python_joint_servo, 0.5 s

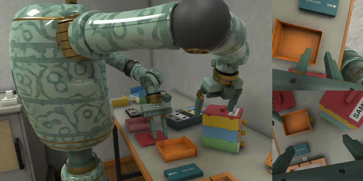R joints 100 62 -110 107 -96 71 -67, 441 -257 200, 3 35 -94, 100 -8 1, 110. L joints 61 2 -92 99 -150 87 -21, 297 -134 85, 0 -33 -95, -100 4 -1, 32. Torso joints 425. Base. Camera 10 -809 454, 28 93 -25, 95 -30 -6
right.servo_j([1.748, 1.081, -1.913, 1.862, -1.669, 1.247, -1.164])
right.gripper.move(0.110)
left.servo_j([1.072, 0.036, -1.607, 1.723, -2.612, 1.513, -0.358])
left.gripper.move(0.032)
torso.move(0.425)
base.move(0.000, 0.000, 0.000)

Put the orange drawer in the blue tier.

left.servo_j([1.035, 0.016, -1.679, 1.632, -2.592, 1.391, -0.331])
